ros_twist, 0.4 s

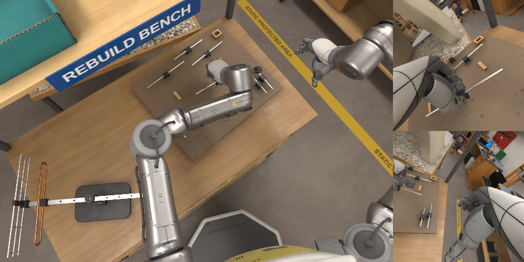R 632 -299 275, 0 0 -100, 100 0 0, 104, tips 9 -10 133, 25 112 135, 7 113 135, -11 113 131. L 746 -54 89, 1 0 -100, -94 -35 -1, 12, tips 16 -36 134, 25 -64 136, 6 -64 135, -11 -43 65. Base. Camera 252 154 1098, 29 -7 -95, -23 -97 0

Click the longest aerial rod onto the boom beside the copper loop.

right_twist: {linear: {x: 0.000, y: 0.001, z: 0.000}, angular: {x: 0.00, y: 0.00, z: 0.00}}
right_gripper: {position: 0.104}
right_thumb: {thumb_x: 0.000, thumb_y: 0.000, thumb_z: 0.000}
right_index: {index_x: 0.000, index_y: 0.000, index_z: 0.000}
right_middle: {middle_x: 0.000, middle_y: 0.000, middle_z: 0.000}
right_ring: {ring_x: 0.000, ring_y: 0.000, ring_z: 0.000}
left_twist: {linear: {x: -0.113, y: 0.205, z: 0.047}, angular: {x: 0.00, y: 0.00, z: -0.70}}
left_gripper: {position: 0.000}
left_thumb: {thumb_x: 0.000, thumb_y: 0.000, thumb_z: 0.000}
left_index: {index_x: 0.000, index_y: 0.000, index_z: 0.000}
left_middle: {middle_x: 0.000, middle_y: 0.000, middle_z: 0.000}
left_ring: {ring_x: 0.000, ring_y: -0.003, ring_z: -0.007}
cmd_vel: {linear: {x: 0.000, y: 0.000}, angular: {z: 0.000}}
